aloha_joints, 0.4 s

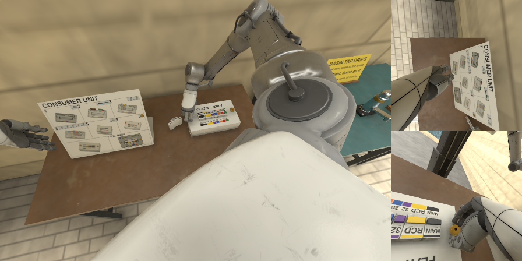R joints 67 65 -122 74 -23 55 37, 492 -381 80, 1 1 -100, -50 87 0, 32, tips 15 27 134, 26 75 135, 7 75 135, -11 44 71. L joints 42 38 -20 101 -116 92 -50, 617 83 354, 15 -88 -45, -27 -48 84, 40, tips 30 -104 101, 29 -155 104, 5 -166 111, -19 -156 105. Torso joints 934. Base. Head -43 58. Camera 103 -48 758, 38 -36 -85, -69 -73 0
[0.740, 0.660, -0.352, 1.767, -2.022, 1.610, -0.874, 0.38, 0.030, -0.104, 0.101, 0.029, -0.155, 0.104, 0.005, -0.166, 0.111, -0.019, -0.156, 0.105, 1.166, 1.135, -2.131, 1.296, -0.402, 0.951, 0.644, 0.31, 0.015, 0.027, 0.134, 0.026, 0.075, 0.135, 0.007, 0.075, 0.135, -0.011, 0.044, 0.071, 0.934, 0.000, 0.000, 0.000, -0.756, 1.018]

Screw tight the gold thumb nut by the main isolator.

[0.739, 0.661, -0.351, 1.769, -2.021, 1.610, -0.875, 0.38, 0.031, -0.104, 0.101, 0.029, -0.155, 0.104, 0.005, -0.165, 0.111, -0.019, -0.156, 0.105, 1.284, 0.948, -2.210, 1.178, -0.761, 1.222, 0.268, 0.31, 0.015, 0.026, 0.134, 0.026, 0.075, 0.135, 0.007, 0.075, 0.135, -0.011, 0.044, 0.071, 0.934, 0.000, 0.000, 0.001, -0.756, 1.018]
